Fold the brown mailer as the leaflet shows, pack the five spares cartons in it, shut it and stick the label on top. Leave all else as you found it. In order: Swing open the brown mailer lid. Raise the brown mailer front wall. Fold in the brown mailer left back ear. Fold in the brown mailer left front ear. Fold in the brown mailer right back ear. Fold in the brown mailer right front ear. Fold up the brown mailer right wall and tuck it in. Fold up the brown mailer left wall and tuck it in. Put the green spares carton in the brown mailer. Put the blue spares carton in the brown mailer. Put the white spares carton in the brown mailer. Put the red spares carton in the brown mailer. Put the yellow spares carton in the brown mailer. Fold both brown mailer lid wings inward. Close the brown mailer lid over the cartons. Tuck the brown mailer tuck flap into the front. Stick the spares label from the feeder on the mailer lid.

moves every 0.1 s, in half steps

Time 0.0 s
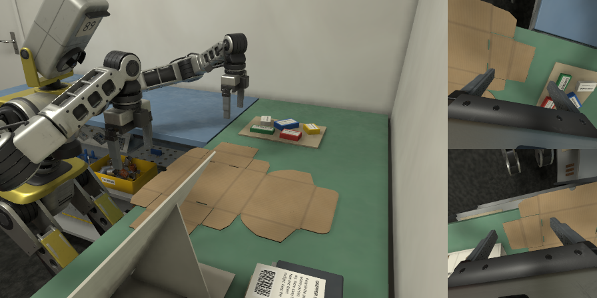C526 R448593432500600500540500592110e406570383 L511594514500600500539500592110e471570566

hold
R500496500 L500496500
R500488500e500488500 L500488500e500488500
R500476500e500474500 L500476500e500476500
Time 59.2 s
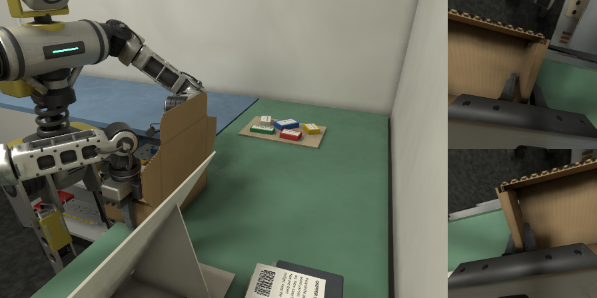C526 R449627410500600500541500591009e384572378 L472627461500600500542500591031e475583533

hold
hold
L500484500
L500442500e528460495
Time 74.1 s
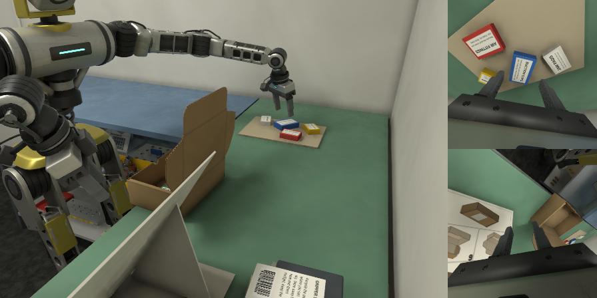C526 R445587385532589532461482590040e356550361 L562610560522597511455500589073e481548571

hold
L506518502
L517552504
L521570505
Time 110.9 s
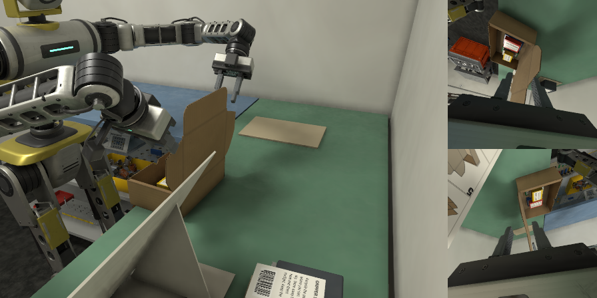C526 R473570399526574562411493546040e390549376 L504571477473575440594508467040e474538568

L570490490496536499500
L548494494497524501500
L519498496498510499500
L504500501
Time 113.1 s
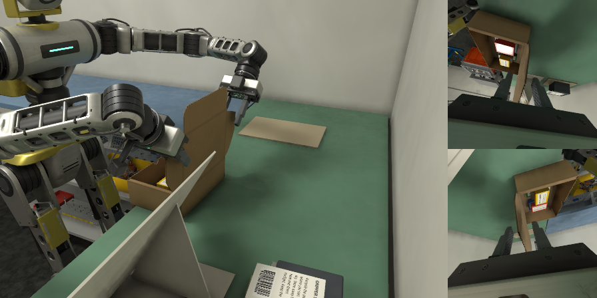C526 R477584411528574561411496546040e391557378 L505584465466574442589505454040e478545553

hold
hold
R500500500500500500460 L502498501500500500460
hold
L500500500
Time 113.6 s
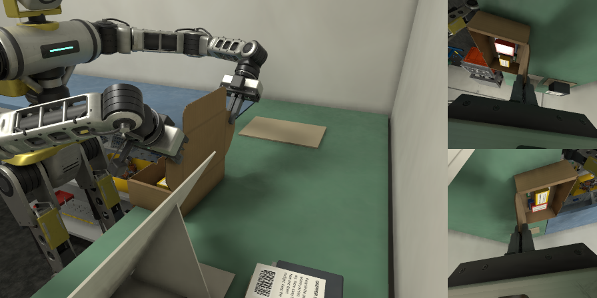C526 R477584411528574561411496546002e391557378 L506584466466574442589505454003e478545553

hold
R497500501500514500500 L497500501501486498500
R495500504499540502500 L494500501501460498500e489488551
R493500507497560501500 L489502502504440498500e483476566
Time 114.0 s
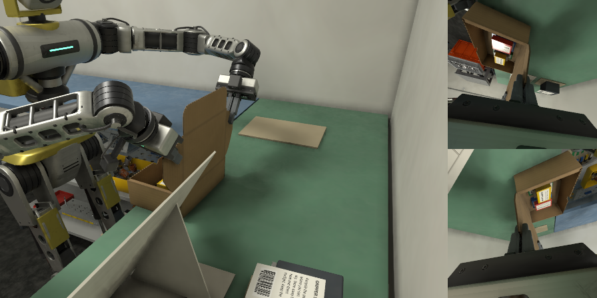C526 R477584412539575554422496562002e387558376 L505584466479575437596504472002e477544558

R492500509496568502500 L487502501504432498500e482468561
R493500510498568503500 L487502501504430501500e484466547
R495500511498566503500e482510495 L488502499504434501500
R498502511498564503500e503526509 L489502498504438501500
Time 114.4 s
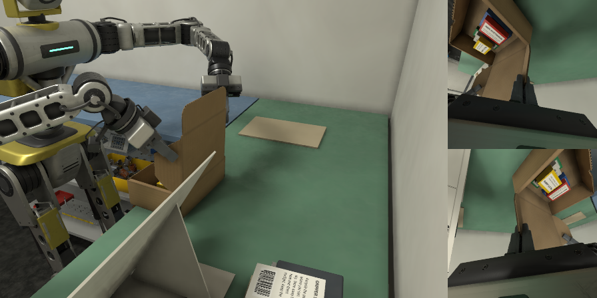C526 R475584414559576527461497592002e377558372 L502584466512576436598503521002e473537569

R498502511498562503500e519542522 L491502496504440501500e503488492
R500502510498562503500e533548533 L491504496506438502500e509512480
R502500511498570503500e550542540 L492504494506430502500e517536458
R504502512498578503500 L491502492506422499500e523546435
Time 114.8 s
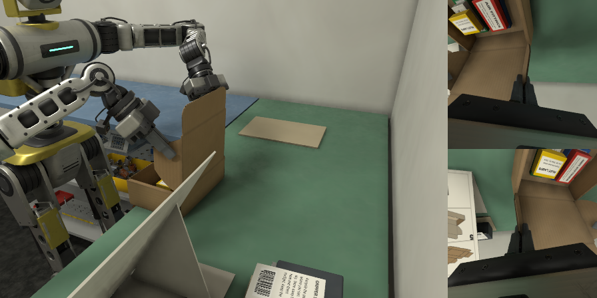C526 R475584416564576495510499599002e383567378 L500584465541577451576502565002e475539566

R504502512498580503500 L492502490506418499500
R505502511498576503500 L495502489503422499500
R504500508498560503500 L497502491503440499500
R502500504499530502500 L501502496503470499500
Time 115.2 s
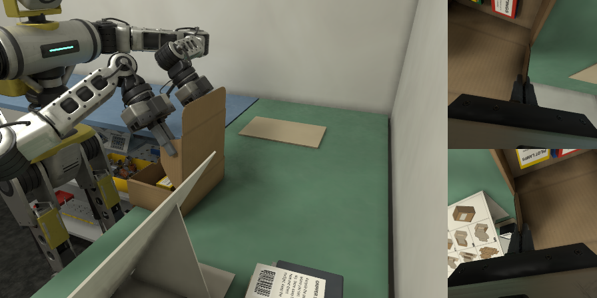C526 R475584418553577464556500583002e399569389 L499584463560577477535500593002e479543548

R501502498502490501500 L503502499502510501500
R498502492503448502500 L505504506499554502500
R496502488503422499500 L509504508498580503500
R498502489503418499500 L509504508498582503500
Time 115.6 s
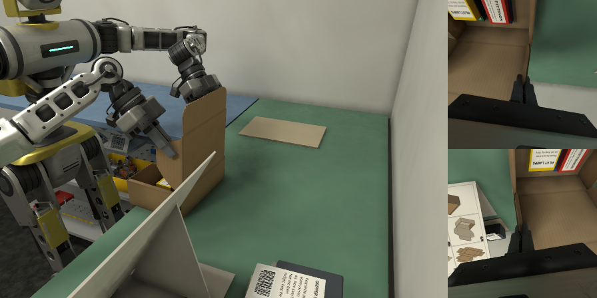C526 R475584416563577490518499598002e389569382 L500584465544577454570502571002e477543559

R498502489503424499500 L509506508499576502500e478488563
R500502493501448498500 L507504505499552502500e487492537
R499502497500478500500 L503504502500522500500e496498509
hold
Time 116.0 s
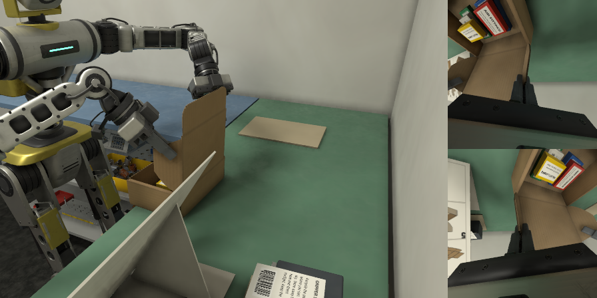C526 R475584415564576511487497599002e380567377 L501584465528576442588503547002e473542569

hold
R500502500500500500540 L500504500502500501540
R500502500500500500540 L500504500502500501540
R501500498499502502522 L502502501500500500534
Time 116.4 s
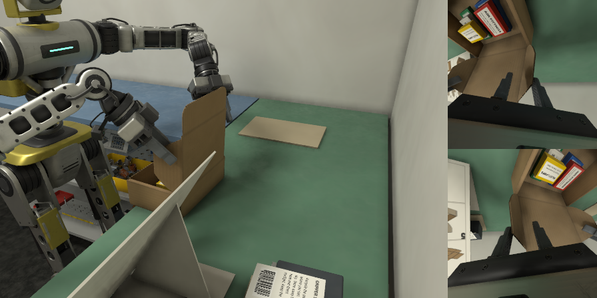C526 R475584415564576511487497599042e380567377 L501584465528577442589503546041e473542568

L503500499
R500498500500500500500 L502500501
R483478493500492500500 L496478517500508500500
R458450483502480501500 L490448542500520500500
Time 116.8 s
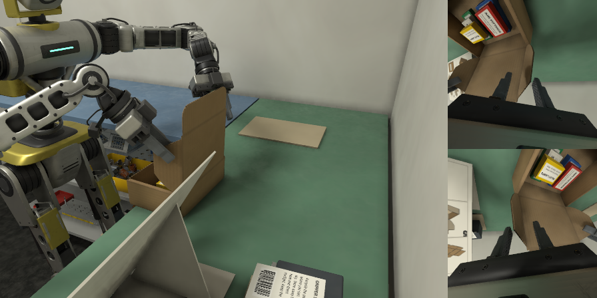C526 R472581414563577513483497599044e379566376 L501581468526576441590503543044e473542570

R460450477505466493500 L495448545493534500500
R483470476512454482500 L507472529480546501500
R501492474519446476500 L523492513472552502500
R509500472520446475500 L529498508468554500500e493552503
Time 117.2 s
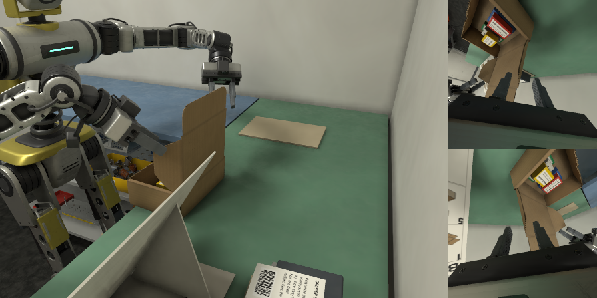C526 R469575409563568537455493589044e369565372 L502575474506568427599507515044e468542579

R511502474519446472500 L527502507464556499500e503574478
R511508476519442472500 L525512505464558499500e509578455
R509520480518442474500e550532530 L522520503468558500500e521560432
R510544492512448482500e564524534 L512544494480552501500e527542419
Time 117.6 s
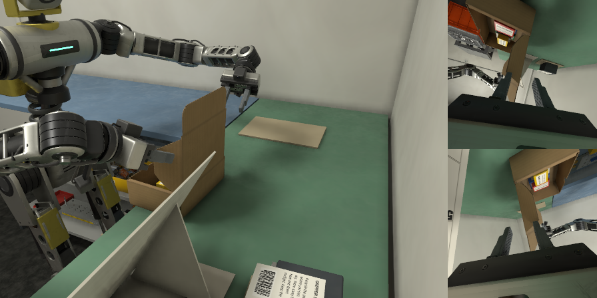C526 R471578404550547573419495558044e374571376 L508578475469547417594505467044e470557570

R512558508506460492500 L500556486490542500500e524526419
R513538526501478498500 L487538476497522501500
R510514538 L476514471
R504500539 L469502474501500498500
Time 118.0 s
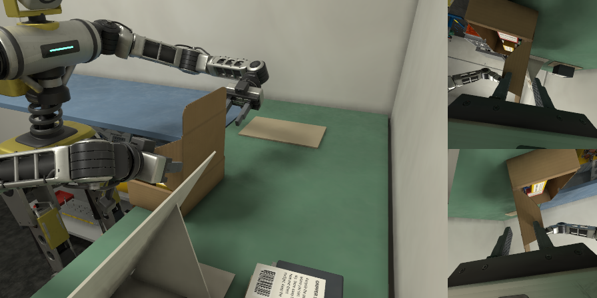C526 R473585409539545580411495546044e383573381 L505585470457545422589505454044e473561559

R501500537 L470500477
R505500538 L472500471
R508500537 L472500466
R511500527 L476500464
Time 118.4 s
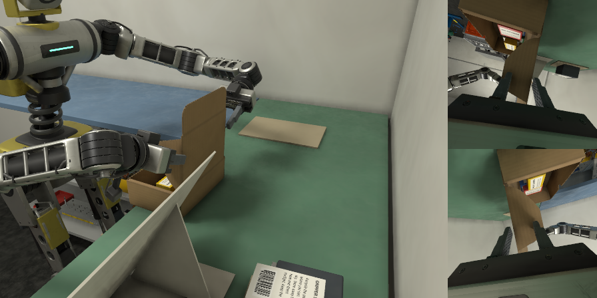C526 R474585417539545580411495546044e383575382 L499585464457545422589504454044e472562559

R507500515 L481498465
L484498467
R500500500 L487498474
L493500485
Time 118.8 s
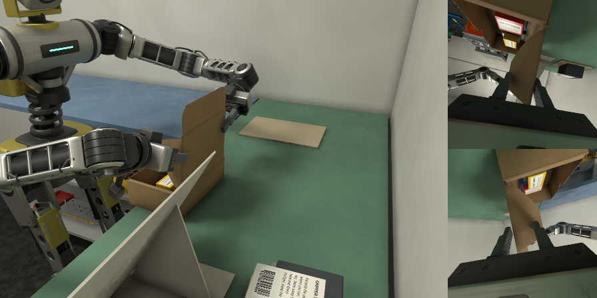C526 R475585418539545580412495546044e383575383 L496585458457545422589505454044e473563556

R500500500
hold
hold
R483506510489500480500 L499502502491500482460
R468510519481500465500 L496504502482500466460e488504535
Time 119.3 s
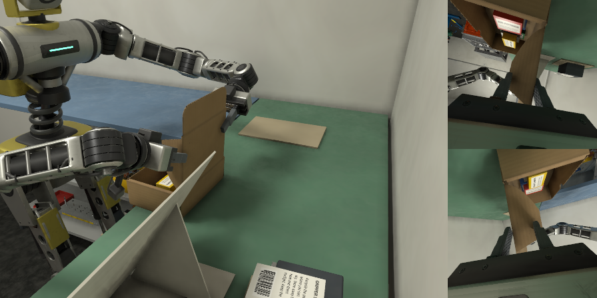C526 R474585418542545579411501546044e381576382 L496585457459545421589499454028e473564557

R473506515485500473500 L493502503485500473490
R491500506 L496502499495500489495
R504500508 L503502499499500497492
R506502516499500497500 L499504502498500496492
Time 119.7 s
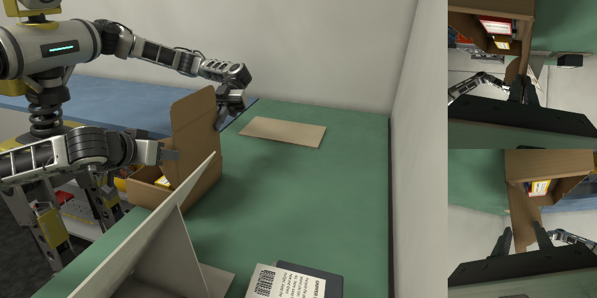C526 R471586421547545576412515546045e375579382 L495585458464545418587485454007e471564561

R496510531491498482500 L485508507489498480500
R480518540482498463500 L468512514479498464500
R471524536476500454500 L463518518474498453500
R469526527475500451500e428526506 L464522517474498453500
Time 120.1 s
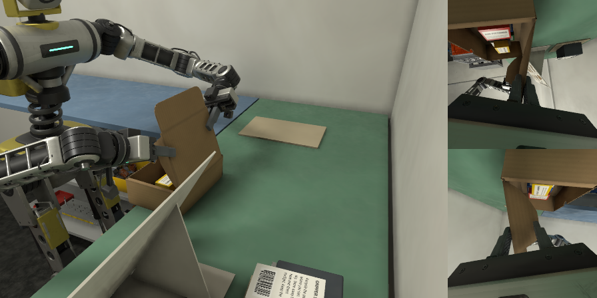C526 R467589427557542571418539543045e366584383 L489587461474542413581461457007e466567570

R469532520475500451500 L467526516474498453500
R471536517474500453500 L468530514474498453500
R475538515474500453500 L472534512474498453500e456526540
R480538511477498455500 L478534511475498456500e457528531
